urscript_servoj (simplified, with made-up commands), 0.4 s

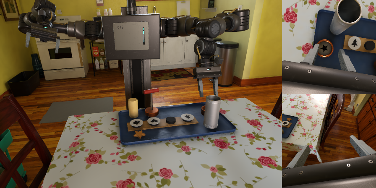R joints 116 76 -79 138 -73 -10 -64, 499 -362 317, 79 21 -58, 46 -83 32, 110. L joints 103 57 -104 115 -74 -18 -24, 552 390 102, 42 7 -90, 17 -99 0, 54. Torso joints 628. Base. Camera 1356 174 458, -91 -10 -40, -9 100 -4
right: servoj([2.0229, 1.3223, -1.3822, 2.4030, -1.2761, -0.1752, -1.1222])
right: rq_move(0)
left: servoj([1.7912, 0.9873, -1.8082, 1.9986, -1.2952, -0.3162, -0.4209])
left: rq_move(131)
set_torso([0.628])
set_base([0.000, 0.000, 0.0000])

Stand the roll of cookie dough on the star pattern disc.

right: servoj([2.0250, 1.3229, -1.3807, 2.4017, -1.2776, -0.1716, -1.1227])
left: servoj([2.0545, 0.6549, -2.0661, 2.0450, -1.2641, -0.1838, 0.0637])
set_torso([0.627])
set_base([0.000, 0.000, -0.0001])
